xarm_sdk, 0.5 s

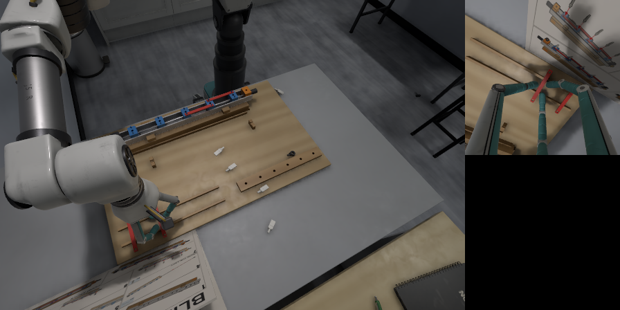R 656 -511 32, 0 0 -100, 0 -100 0, 20, tips 0 -17 199, 14 8 199, -14 8 199. Base. Camera 851 -419 607, -43 23 -87, 43 90 3
arm.set_servo_cartesian([655.7, -510.7, 32.0, 180.0, 0.1, 0.1])
arm.set_gripper_position(97)
arm.move_thumb(0.0, -17.0, 199.3)
arm.move_index(13.6, 7.9, 199.0)
arm.move_middle(-14.5, 7.9, 199.2)
base.move(0.0, 0.0, 0.0)

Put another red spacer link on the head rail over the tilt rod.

arm.set_servo_cartesian([655.7, -510.5, 31.2, 180.0, 0.1, 0.1])
arm.set_gripper_position(47)
arm.move_thumb(0.0, -11.0, 199.3)
arm.move_index(9.3, 5.2, 199.0)
arm.move_middle(-8.8, 5.0, 199.3)
base.move(0.0, -0.1, 0.0)
